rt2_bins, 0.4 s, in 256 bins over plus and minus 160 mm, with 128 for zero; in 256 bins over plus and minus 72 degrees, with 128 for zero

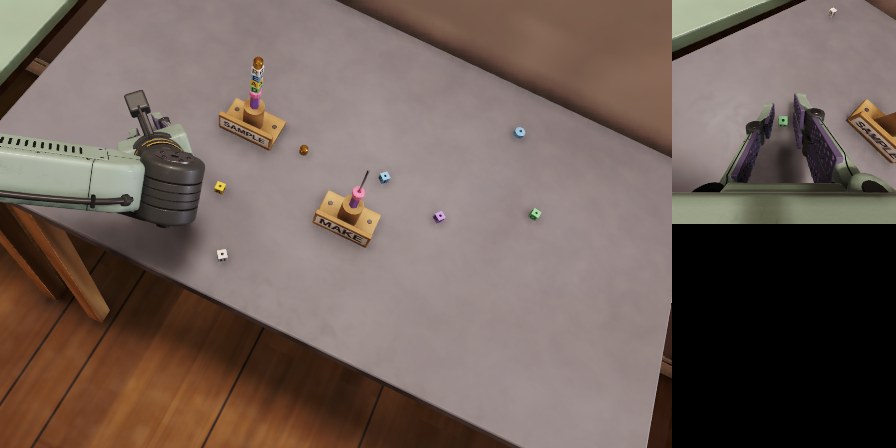R 788 -141 49, 69 26 -68, 42 -90 9, 24. Camera 310 -287 818, 42 -15 -89, 2 -98 17

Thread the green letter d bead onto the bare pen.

0 128 128 127 128 128 128 203
